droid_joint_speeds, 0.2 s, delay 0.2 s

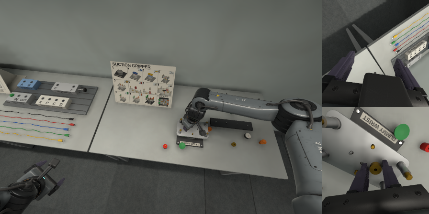R joints 72 42 -98 95 -71 -15 117, 456 -235 107, 0 0 -100, -41 91 0, 33. L joints 121 91 -138 139 -70 -41 -104, 348 423 243, 41 24 -88, 73 49 47, 94. Torso joints 534. Base. Camera 224 -15 849, 47 -11 -87, -22 -98 0

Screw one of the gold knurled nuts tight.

[0.15, -0.04, -0.22, 0.01, 0.11, 0.10, -2.01, 0.65, 0.01, 0.01, 0.01, 0.01, -0.02, 0.00, 0.00, 0.00, -0.002, 0.000, 0.000, 0.00]
